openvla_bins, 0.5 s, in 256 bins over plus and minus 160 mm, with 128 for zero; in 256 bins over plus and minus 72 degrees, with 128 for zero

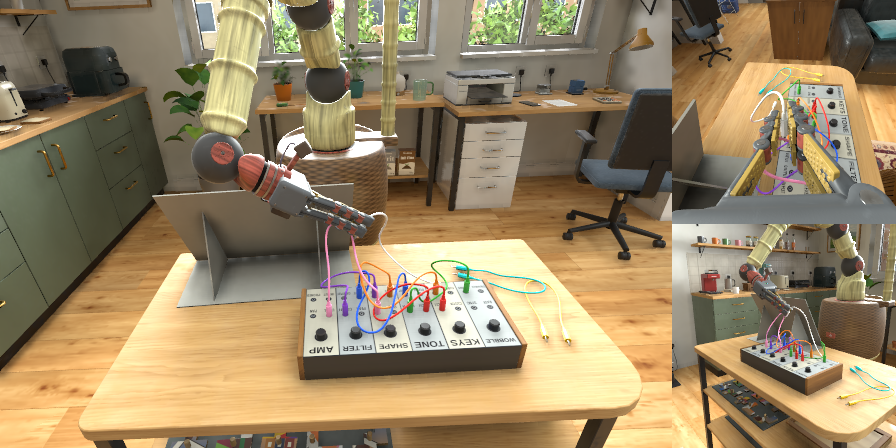R 43 -5 725, 84 37 40, 20 47 -86, 10. Base. Camera 576, -4 -88 -48

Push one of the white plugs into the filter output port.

109 192 149 130 147 122 14 128 128 128
